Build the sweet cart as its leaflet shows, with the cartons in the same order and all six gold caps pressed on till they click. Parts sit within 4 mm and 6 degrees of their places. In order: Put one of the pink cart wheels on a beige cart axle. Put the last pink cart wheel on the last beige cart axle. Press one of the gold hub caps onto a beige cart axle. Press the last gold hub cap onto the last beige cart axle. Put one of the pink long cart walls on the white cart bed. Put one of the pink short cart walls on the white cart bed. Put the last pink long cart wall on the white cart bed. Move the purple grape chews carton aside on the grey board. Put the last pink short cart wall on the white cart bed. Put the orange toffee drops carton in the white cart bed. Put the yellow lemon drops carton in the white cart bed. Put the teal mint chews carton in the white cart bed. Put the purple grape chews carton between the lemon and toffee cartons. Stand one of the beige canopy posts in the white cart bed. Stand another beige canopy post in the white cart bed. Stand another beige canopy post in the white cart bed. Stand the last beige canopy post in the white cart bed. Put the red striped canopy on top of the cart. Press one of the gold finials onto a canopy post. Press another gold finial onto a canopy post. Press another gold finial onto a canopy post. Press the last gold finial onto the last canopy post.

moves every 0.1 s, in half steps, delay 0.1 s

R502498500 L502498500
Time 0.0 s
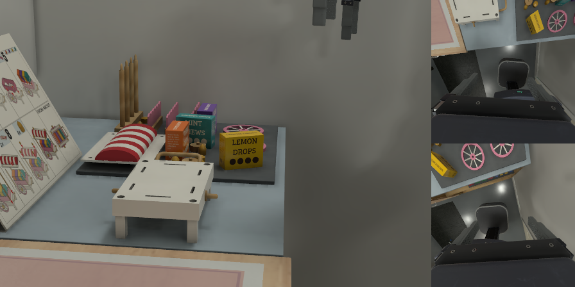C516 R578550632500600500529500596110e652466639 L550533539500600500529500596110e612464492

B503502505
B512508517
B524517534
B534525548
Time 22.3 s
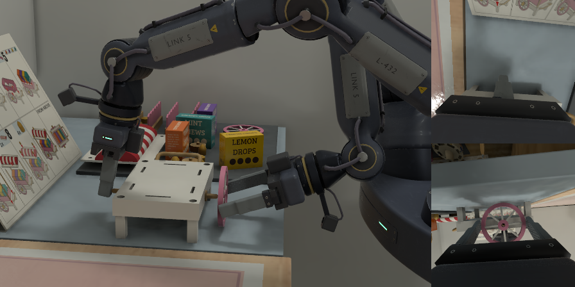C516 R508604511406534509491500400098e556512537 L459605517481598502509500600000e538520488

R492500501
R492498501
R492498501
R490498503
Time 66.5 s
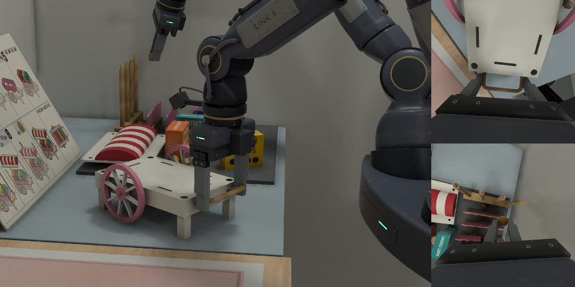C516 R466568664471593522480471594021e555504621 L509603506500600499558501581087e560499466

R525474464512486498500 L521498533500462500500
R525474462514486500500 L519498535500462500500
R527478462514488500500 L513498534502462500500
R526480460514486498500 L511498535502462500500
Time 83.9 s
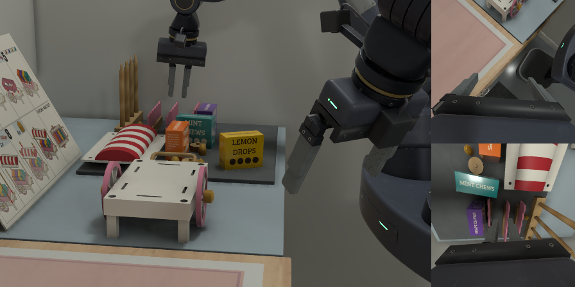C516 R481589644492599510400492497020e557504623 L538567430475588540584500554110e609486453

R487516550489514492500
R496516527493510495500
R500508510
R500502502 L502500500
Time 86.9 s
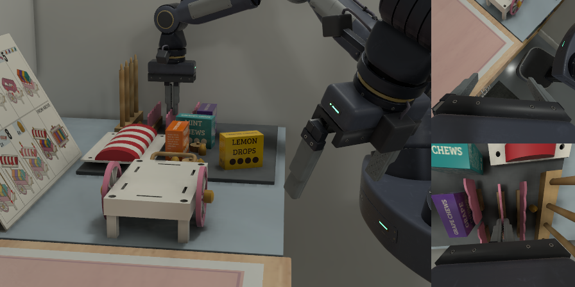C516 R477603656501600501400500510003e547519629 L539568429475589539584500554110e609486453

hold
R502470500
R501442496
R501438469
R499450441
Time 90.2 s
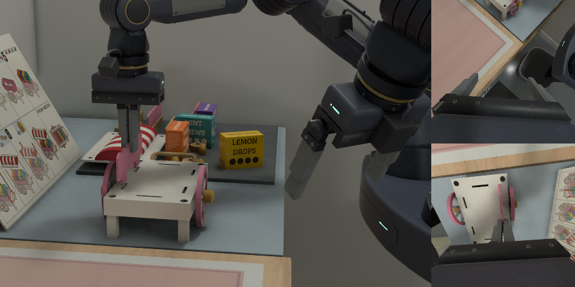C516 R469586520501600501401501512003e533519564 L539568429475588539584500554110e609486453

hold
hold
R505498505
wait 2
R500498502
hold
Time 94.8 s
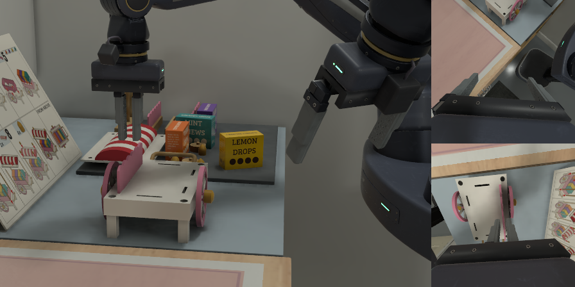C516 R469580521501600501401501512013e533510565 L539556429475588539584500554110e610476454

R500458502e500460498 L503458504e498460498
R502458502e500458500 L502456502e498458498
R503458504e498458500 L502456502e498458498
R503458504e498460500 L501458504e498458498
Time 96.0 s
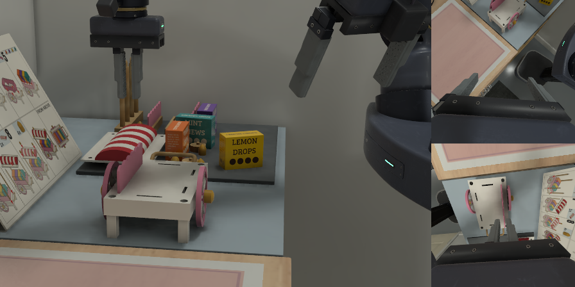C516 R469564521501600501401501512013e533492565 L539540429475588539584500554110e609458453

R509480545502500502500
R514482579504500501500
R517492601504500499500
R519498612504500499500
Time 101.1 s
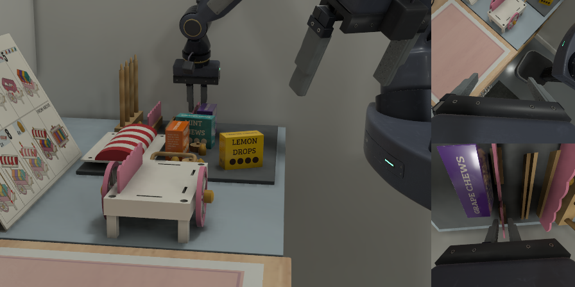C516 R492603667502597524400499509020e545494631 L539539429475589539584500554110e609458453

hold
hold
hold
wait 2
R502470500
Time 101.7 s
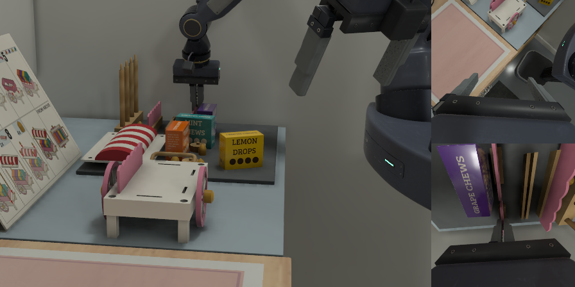C516 R492603668502597524400500509003e545494631 L539539429475589539584500554110e609458453

R501438496500502500500
R501418480500512500500
R500412460500522500500
R498422434500528500500
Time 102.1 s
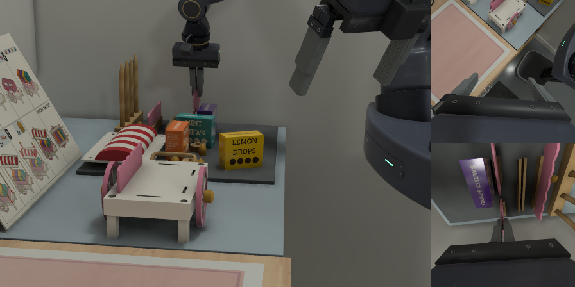C516 R492590665503597524401499515003e548488628 L539539429475589539584500554110e609458453

R497438411500528500500
R495454398500528498500
R494464392500530498500
R493474388500530500500
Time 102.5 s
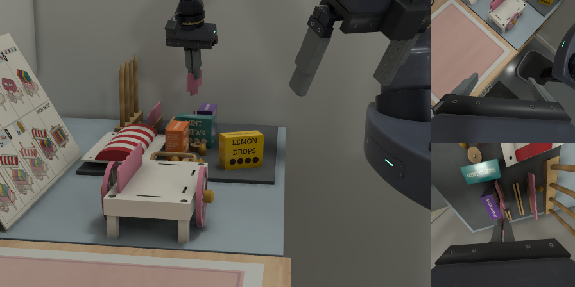C516 R491578645508597523407499536003e551478619 L539539429475589539584500554110e609458453

R495478387500530500500
R495482385498530500500
R495488385498530500500
R493492386500530500500
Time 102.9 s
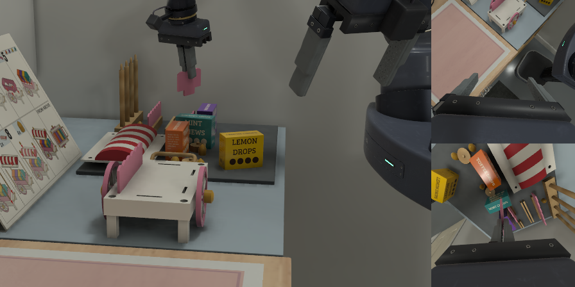C516 R489573620513597520417499556003e549475609 L539539429475589539584500554110e609458453

R494492390500528500500
R493494386498528500500
R494496390498528500500
R495498385500530500500
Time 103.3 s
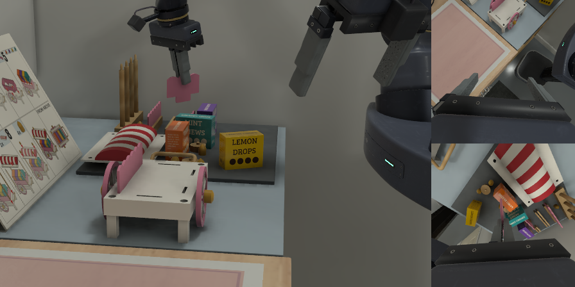C516 R487572596517597517431499572003e545475598 L539539429475589539584500554110e609458453

R493498384500530500500
R493498384498530500500
R493500388498530500500
R493500386500530500500
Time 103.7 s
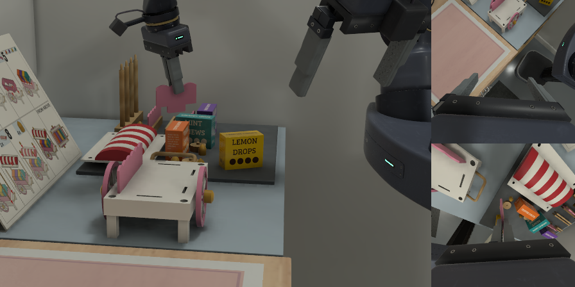C516 R486572571520597513449499586003e540478586 L539539429475589539584500554110e609458453

R493502384500530500500
R493502386498528500500
R493502388498528500500
R493502386500530500500
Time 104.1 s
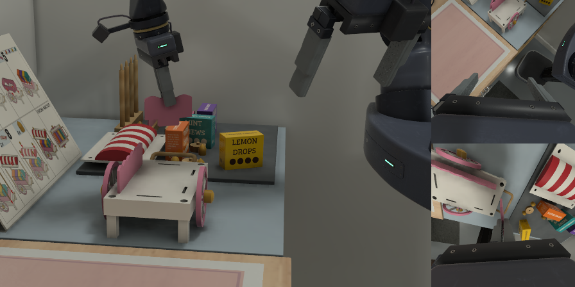C516 R484572545523597508469499595003e536484573 L539539429475589539584500554110e609458453

R493506388500530500500
R493508388498528502500
R493508388498528502500
R492512392498528500500
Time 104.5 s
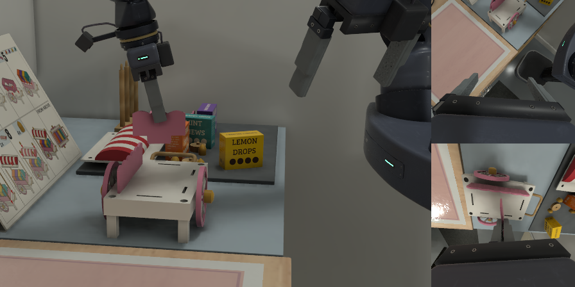C516 R482574520524597503491499600003e533494558 L539540429475589539584500554110e609458453

R493518398498528500500
R494522422498522500500
R496526448498516500500
R498534476 L503498504
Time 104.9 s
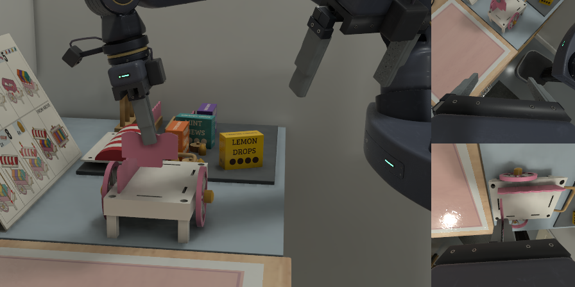C516 R480578500524597498509500600003e531511545 L539540429475589539584500554110e609458453

R501540496
R503534504500500502500
R503524504
R502510502
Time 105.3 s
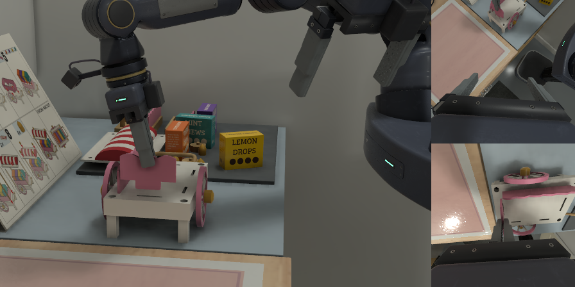C516 R480586499524597498511499599003e530518543 L539540429475589539584500554110e609458453

hold
hold
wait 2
R503498506
hold
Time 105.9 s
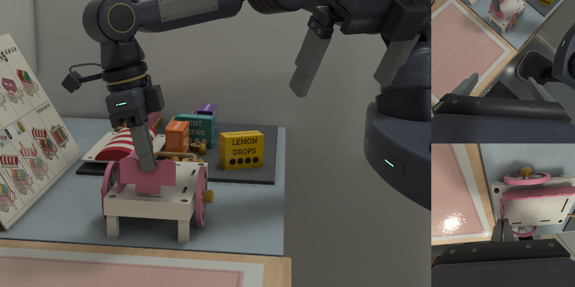C516 R480587499524597498511499599003e530518543 L539540429475588539584500554110e609458453

R503498506
hold
hold
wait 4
R504500501
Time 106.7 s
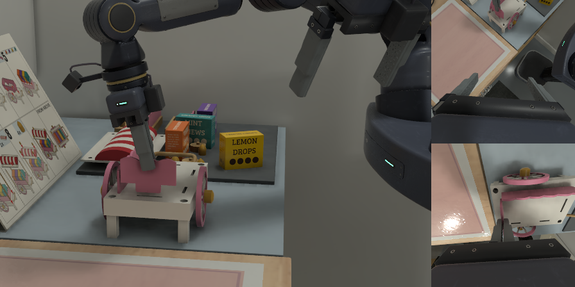C516 R480587499524597498511499599003e530517543 L539540429475588539584500554110e609458453

R506504499
R506506499
R504508501
R502508502
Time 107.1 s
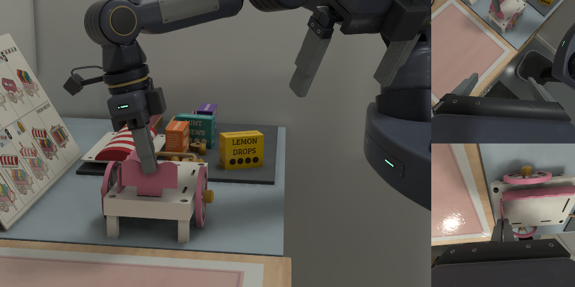C516 R480588499524597498511499599003e531517543 L539540429475588539584500554110e609458453

R503508504
R502508502
R502510502
R502508502
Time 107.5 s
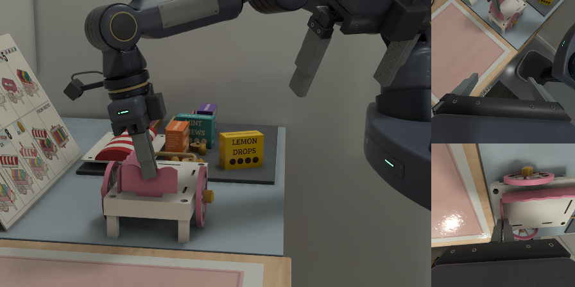C516 R480590499524597498511499599003e530518543 L539540429475588539584500554110e609458453

R502508502
R502506502
hold
R502500502
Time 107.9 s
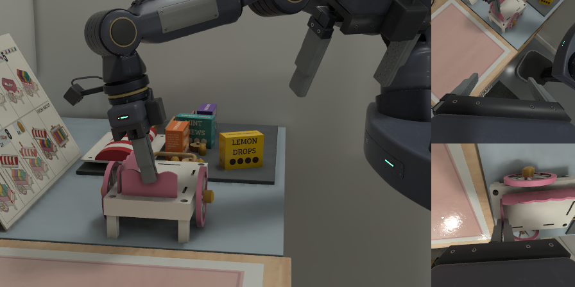C516 R480592499524597498511499599003e530519543 L539540429475588539584500554110e609458453

hold
hold
R502500502500500500510
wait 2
R503500504498500500500
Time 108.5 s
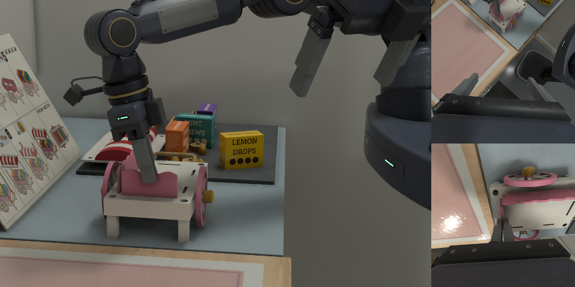C516 R480592499524597498511499599003e530520543 L539540429475588539584500554110e609458453

hold
hold
R502498502
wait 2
R502470502
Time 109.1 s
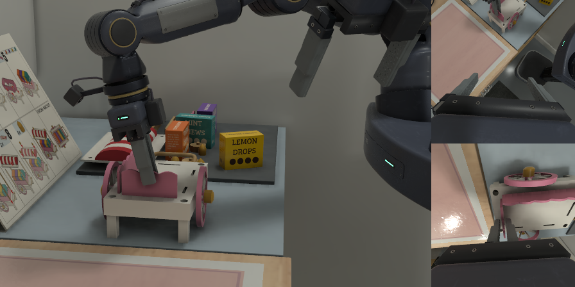C516 R480592499524597498511500599013e530519543 L539540429475588539584500554110e609458453

R501442508500498500507
R501442532498490502500
R499458561498482502500
R495474590499476504500
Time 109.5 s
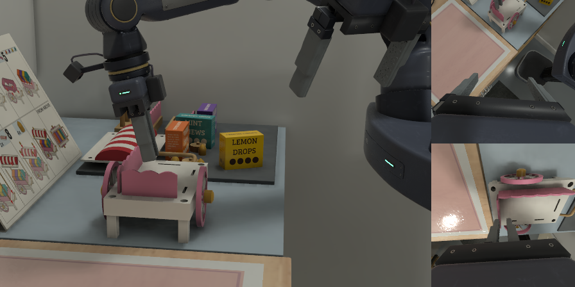C516 R480583503523597498506500600020e531512545 L539540429475588539584500554110e609458453

R492484608497470505500
R493490614497468505500
R493494616499468504500
R493496612499468504500
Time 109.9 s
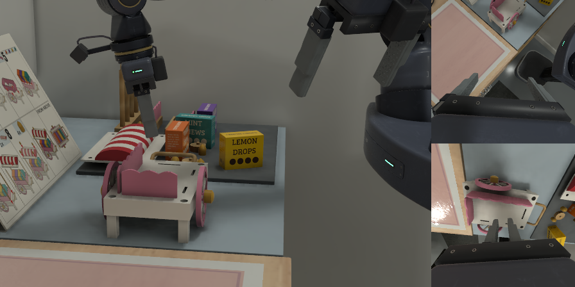C516 R478580523520598501487502599020e531497559 L539540429475588539584500554110e609458453

R493498614497468505500
R493498614497470505500
R491500615499468504500
R491500617499468504500
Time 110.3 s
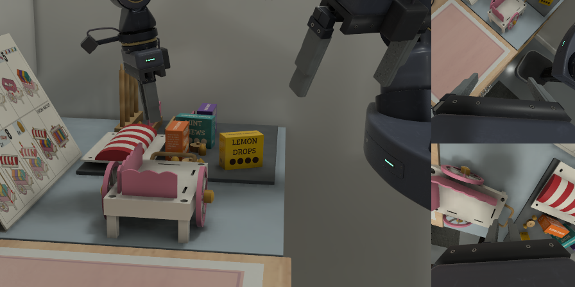C516 R476580547516599503464504593020e533489574 L539540429475588539584500554110e609458453

R493502616499468504500
R493502614497468505500
R493504614497468505500
R491502617497468505500
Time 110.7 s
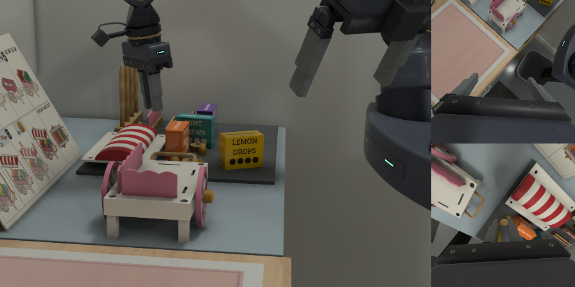C516 R474580572512599504442504582020e534486588 L539540429475588539584500554110e609458453

R491504615499468506500
R493504614499468506500
R492504610497468505500
R491506613497468505500
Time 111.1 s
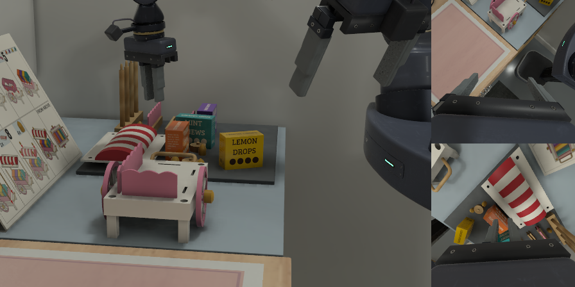C516 R472581600507600505422503563020e537485601 L539539429475588539584500554110e609458453

R491506613499468504500
R492506610499470504500
R492508610497470507500
R492512610497468507500
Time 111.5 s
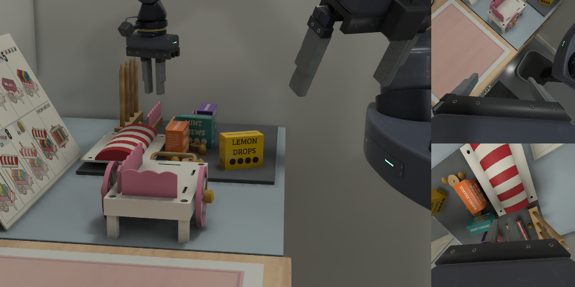C516 R470583624503600504410501543020e538489614 L539539429475588539584500554110e609458453

R491514613497468505500
R490516609497468505500
R493520602499470504500
R495526576499476504500
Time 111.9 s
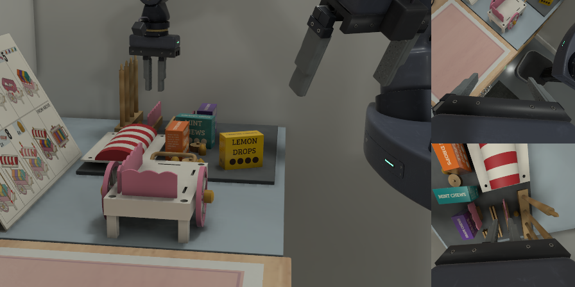C516 R467587648499600501402499520020e539498626 L539539429475589539584500554110e609458453

R497528547499484504500
R498524525501490504500
R499516506
R502508498500500500500
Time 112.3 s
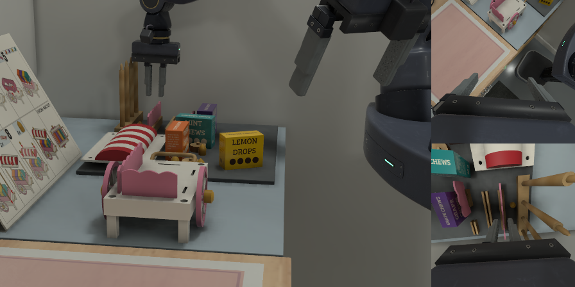C516 R466592657497600500400497509020e538507631 L539539429475589539584500554110e609458453

hold
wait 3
R502498498
R501498496
hold
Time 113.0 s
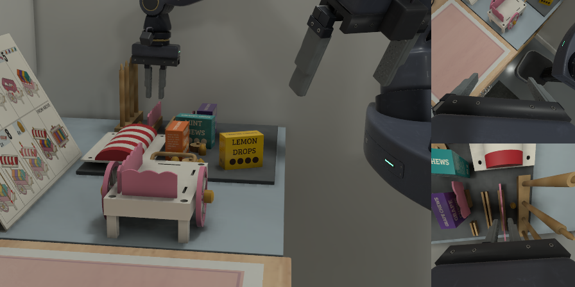C516 R467593657497600500401497510020e538507631 L539539429475589539584500554110e609458453

hold
hold
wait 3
R502520500
R500540500
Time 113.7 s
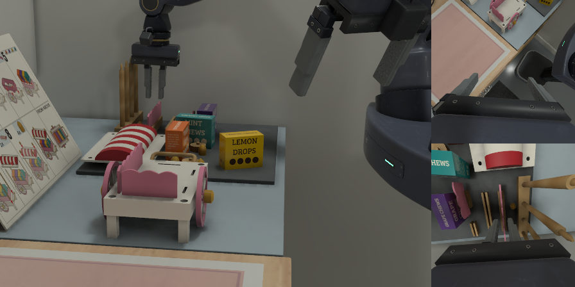C516 R466593657497600500401497510020e537507631 L539539429475589539584500554110e609458453

R500546500
R500538500
R502522500
R502504502
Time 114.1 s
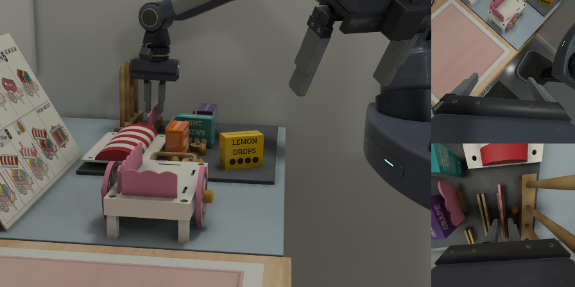C516 R466603657497600500400497510020e536512632 L539539429475589539584500554110e609458453

hold
R502498500500500500480
hold
hold
hold
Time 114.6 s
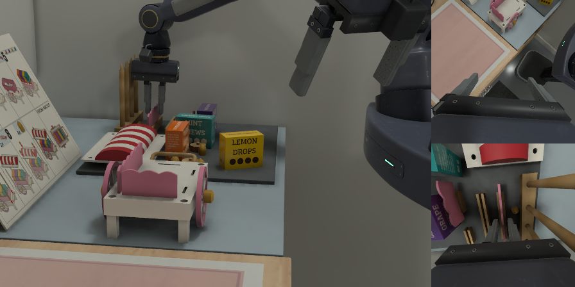C516 R466603657497600500401497510020e536513632 L539539429475589539584500554110e609458453

hold
hold
hold
hold
R502476500
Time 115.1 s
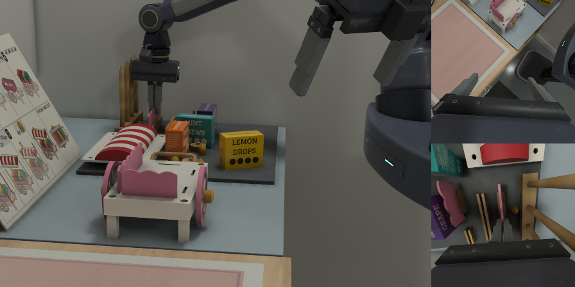C516 R466603657497600500400497510003e535513632 L539539429475589539584500554110e609458453

R502452500
R504436499
R505432493
R510438472
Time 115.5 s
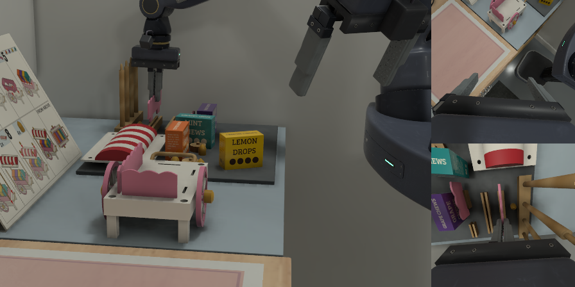C516 R467593657497600500401497510003e537508631 L539539429475589539584500554110e609458453

R514452445
R520464418
R522472402
R523476395
